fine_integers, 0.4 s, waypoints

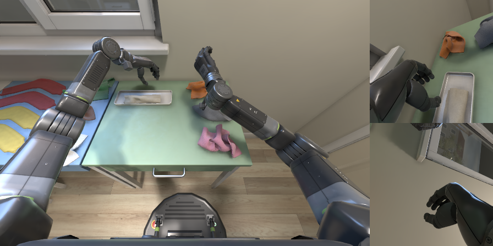R 672 -104 990, 89 -43 -11, 44 82 37, 14, tips 15 32 125, 21 61 125, 4 61 126, -13 62 121, -27 64 110. L 681 169 882, 9 -11 -99, -63 76 -14, 45, tips 15 -17 124, 21 -77 125, 4 -77 125, -13 -78 122, -27 -80 109. Base. Head 0 48. Camera 130 1 1290, 58 0 -82, 0 -100 0
67162,-10422,99020,6843,15373,-510,1407,1523,3232,12486,2101,6131,12508,415,6147,12558,-1259,6183,12139,-2712,6398,10966,68130,16869,88249,-10497,29025,-2033,4536,1486,-1684,12414,2112,-7701,12513,406,-7739,12522,-1270,-7808,12202,-2746,-8006,10944,0,0,0,12,8368

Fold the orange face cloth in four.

68010,-11497,93031,15638,17925,1391,1434,1503,3154,12468,2098,6067,12509,419,6070,12554,-1255,6129,12135,-2705,6405,10964,68141,16852,88257,-10494,29028,-2024,4527,1496,-1662,12416,2117,-7710,12510,404,-7730,12524,-1273,-7850,12199,-2747,-8050,10946,-13,-6,-1,30,8374
